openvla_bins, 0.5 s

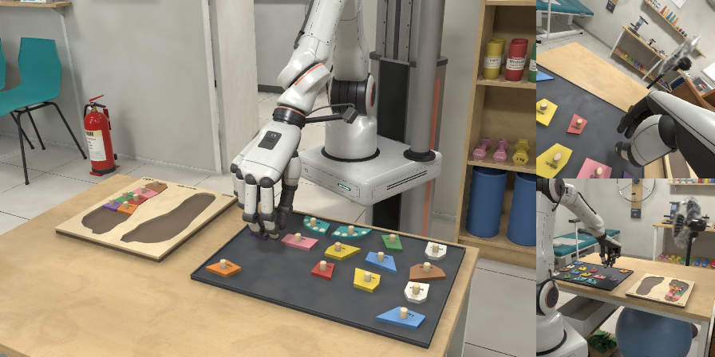R 14 89 1055, 3 92 40, -60 34 -72, 16, tips 21 48 177, 34 85 178, 9 86 178, -14 57 94, -30 55 84. Camera 588, -4 -91 -40

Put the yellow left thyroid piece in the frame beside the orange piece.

208 145 82 127 126 126 30 128 128 128 128 128 128 128 128 128 128 128 128 128 128 128
